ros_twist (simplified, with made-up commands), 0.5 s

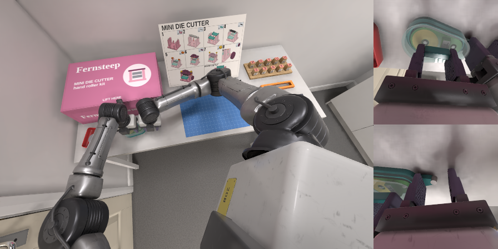R 455 -212 19, 12 8 -99, -84 -53 -14, 42. L 525 -153 50, 1 -1 -100, -85 -53 0, 39. Base. Camera 185 -52 676, 16 -35 -92, -91 -42 0

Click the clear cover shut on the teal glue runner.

right_twist: {linear: {x: 0.002, y: 0.001, z: 0.009}, angular: {x: 0.00, y: 0.00, z: 0.00}}
right_gripper: {position: 0.042}
left_twist: {linear: {x: -0.001, y: 0.001, z: 0.000}, angular: {x: 0.00, y: -0.01, z: -0.01}}
left_gripper: {position: 0.054}
cmd_vel: {linear: {x: 0.000, y: 0.000}, angular: {z: 0.000}}
